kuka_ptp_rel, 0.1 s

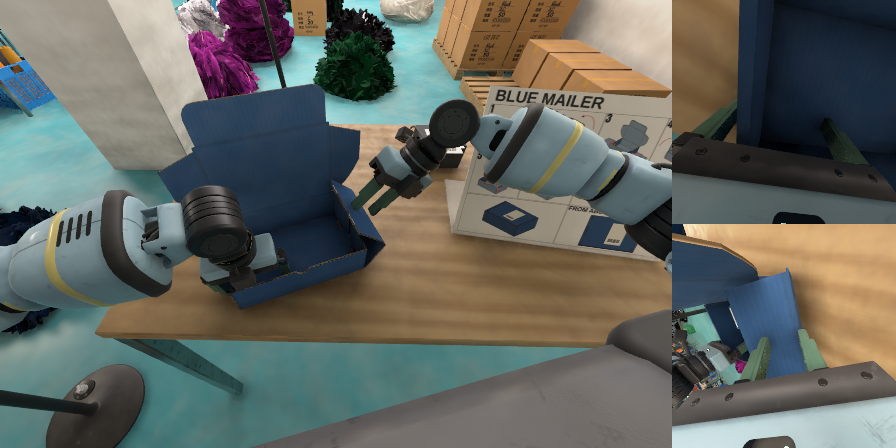R joints 102 49 -72 97 104 -67 37, 546 -159 95, 4 61 -79, 9 -79 -60, 39. L joints 105 28 -86 109 68 -89 84, 477 81 15, 14 -1 -99, 7 -100 2, 109. Torso joints 355. Base. Head -13 50. Camera 206 -17 472, 63 -15 -77, -23 -97 0

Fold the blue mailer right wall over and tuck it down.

R: PTP_REL {A1 -0.14, A2 -0.85, A3 -0.47, A4 0.93, A5 -2.01, A6 1.30, A7 1.98}
R: GRIP(39.6)
L: PTP_REL {A1 -0.02, A2 0.00, A3 0.00, A4 -0.14, A5 0.02, A6 0.06, A7 -0.13}
L: GRIP(110.0)
